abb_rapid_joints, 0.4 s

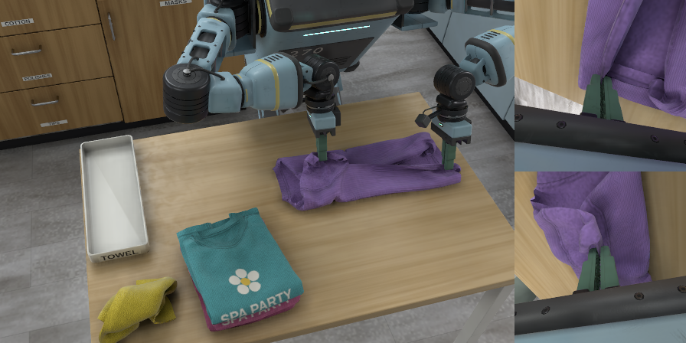R joints 129 32 -97 136 71 -88 23, 404 -95 844, 34 1 -94, -93 13 -33, 4. L joints 142 49 -120 129 -114 67 -7, 482 208 817, 38 0 -92, -92 6 -38, 3. Torso joints 316. Base. Camera 1263 -479 1828, -64 17 -75, 24 97 1
T_ROB_R: MoveAbsJ [128.8,31.7,-97.3,135.7,71.1,-87.7,22.7], vmax, fine, tool0;
T_ROB_R: g_MoveTo 3.6;
T_ROB_L: MoveAbsJ [142.1,48.6,-119.9,129.5,-113.9,66.8,-6.9], vmax, fine, tool0;
T_ROB_L: g_MoveTo 2.8;
Set_torso [315.6];
Set_base [0.0,0.0,0.0];

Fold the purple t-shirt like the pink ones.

T_ROB_R: MoveAbsJ [125.6,30.5,-100.4,138.1,63.9,-88.7,29.1], vmax, fine, tool0;
T_ROB_R: g_MoveTo 0.4;
T_ROB_L: MoveAbsJ [140.6,49.2,-120.8,131.4,-119.1,66.6,-4.9], vmax, fine, tool0;
T_ROB_L: g_MoveTo 1.1;
Set_base [0.1,0.0,0.0];
